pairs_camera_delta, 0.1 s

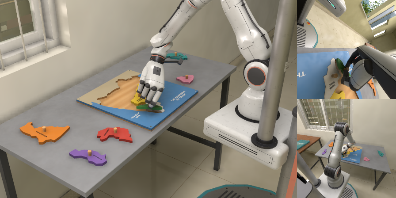R -1 28 1635, -34 84 43, 4 47 -88, 1, tips 25 50 154, 26 80 156, 9 64 89, -14 60 80, -31 59 72. Base. Camera 870, -1 -87 -49

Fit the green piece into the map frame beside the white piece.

position x=+0 y=+3 z=+3 rotation rx=-0.9 ry=+1.2 rz=-0.1 grip=-1 thumb thumb_x=+1 thumb_y=+6 thumb_z=-3 index index_x=+1 index_y=-7 index_z=-3 middle middle_x=+0 middle_y=+0 middle_z=+0 ring ring_x=+0 ring_y=+0 ring_z=+0 little little_x=+1 little_y=+0 little_z=+0
